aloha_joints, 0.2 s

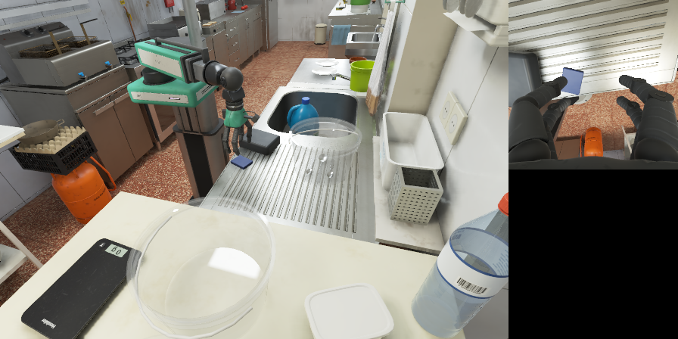R joints -62 13 54 -1 -90 70, 310 481 143, 1 0 -100, 99 -14 1, 74, tips 18 -45 147, 18 45 147, -18 45 147, -18 -45 147. Torso joints 889. Camera 1086 838 676, -74 -29 -61, -32 95 -7
[-1.080, 0.013, 0.054, -0.010, -1.571, 1.217, 0.59, 0.018, -0.045, 0.147, 0.018, 0.045, 0.147, -0.018, 0.045, 0.147, -0.018, -0.045, 0.147, 0.889]

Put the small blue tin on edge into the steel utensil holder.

[-1.147, 0.009, 0.049, 0.002, -1.571, 1.458, 0.59, 0.018, -0.045, 0.147, 0.018, 0.045, 0.147, -0.018, 0.045, 0.147, -0.018, -0.045, 0.147, 0.889]
